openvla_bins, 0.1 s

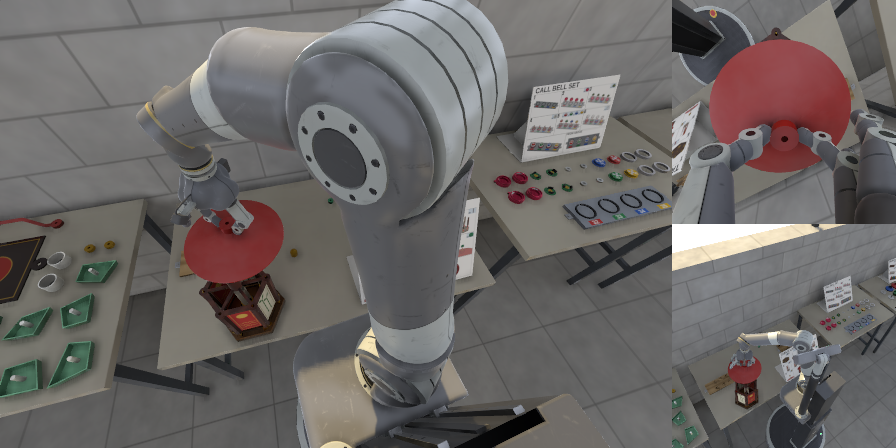R -262 -1 655, -5 57 82, -94 -31 16, 30, tips 0 -28 175, 30 95 176, 0 26 177, -30 95 176. Base. Camera 1681, 0 -58 -81

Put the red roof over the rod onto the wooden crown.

125 141 118 128 127 128 26 128 128 128 128 128 128 128 128 128 128 128 128 128 128 128
